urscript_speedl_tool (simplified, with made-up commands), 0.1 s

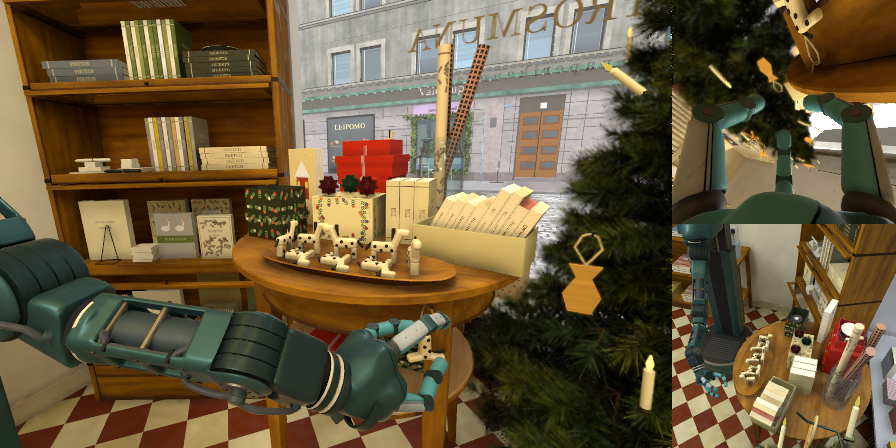R 118 252 383, 79 1 61, -30 -87 40, 53, tips 0 -35 153, 30 17 152, -30 17 153. Camera 530, -1 22 97, 100 3 0

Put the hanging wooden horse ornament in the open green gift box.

speedl(in_tool([0.045, -0.078, 0.000, 0.00, 0.00, 0.00]), a=5)
rq_move(165)
set_thumb([0.000, 0.000, 0.000])
set_index([0.000, 0.000, 0.000])
set_middle([0.000, 0.000, 0.000])
